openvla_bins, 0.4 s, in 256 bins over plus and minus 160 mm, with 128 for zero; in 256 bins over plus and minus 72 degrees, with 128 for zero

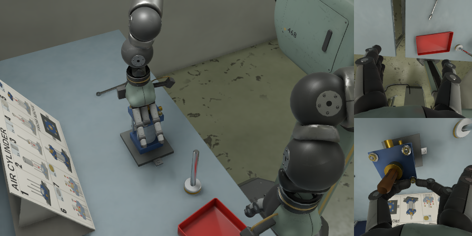R -102 3 1159, -3 69 72, 38 67 -63, 8, tips 0 -14 129, 23 103 129, 0 12 131, -23 96 135. L 170 217 710, -3 69 72, -47 -65 60, 126, tips 0 76 145, 23 -74 147, 0 -74 147, -23 -74 147. Base. Camera 996, 4 -69 -72

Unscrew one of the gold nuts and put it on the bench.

128 128 128 128 128 128 1 128 129 127 128 128 128 128 126 127 128 132 125 128 128 128 128 128 128 255 128 128 128 128 128 128 128 128 128 128 128 128 128 128 128
